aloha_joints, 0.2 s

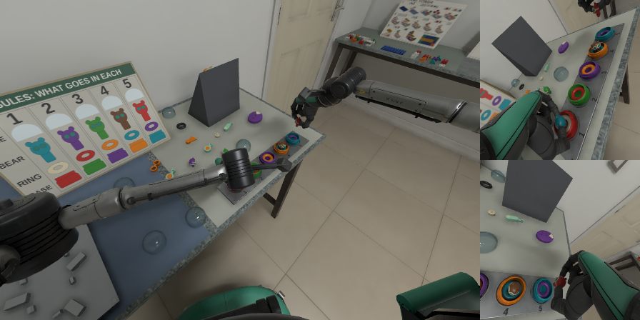R joints 86 69 -88 92 -109 47 -154, 590 -357 89, 0 1 -100, 100 8 0, 9, tips 17 30 107, 18 63 108, 6 45 66, -10 42 58, -22 41 53. L joints 66 12 -84 102 23 -90 81, 440 -98 26, 0 1 -100, -100 9 0, 10, tips 17 -29 107, 18 -63 108, 7 -45 66, -10 -42 59, -22 -41 53. Torso joints 240. Base. Head -14 42. Camera 136 -20 488, 63 -18 -76, -24 -97 3
[1.153, 0.202, -1.475, 1.781, 0.399, -1.572, 1.409, 0.10, 0.017, -0.029, 0.107, 0.018, -0.063, 0.108, 0.007, -0.045, 0.066, -0.010, -0.042, 0.059, -0.022, -0.041, 0.053, 1.503, 1.203, -1.532, 1.606, -1.908, 0.823, -2.696, 0.09, 0.017, 0.030, 0.107, 0.018, 0.063, 0.108, 0.006, 0.045, 0.066, -0.010, 0.042, 0.058, -0.022, 0.041, 0.053, 0.240, 0.000, 0.000, 0.000, -0.245, 0.734]

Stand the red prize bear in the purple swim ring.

[1.150, 0.202, -1.477, 1.778, 0.394, -1.566, 1.411, 0.00, 0.017, -0.031, 0.105, 0.019, -0.058, 0.106, 0.007, -0.045, 0.066, -0.010, -0.041, 0.059, -0.021, -0.040, 0.053, 1.503, 1.203, -1.532, 1.606, -1.908, 0.823, -2.696, 0.05, 0.016, 0.032, 0.105, 0.018, 0.059, 0.106, 0.006, 0.045, 0.066, -0.010, 0.041, 0.059, -0.021, 0.041, 0.053, 0.240, 0.000, 0.000, 0.000, -0.244, 0.734]
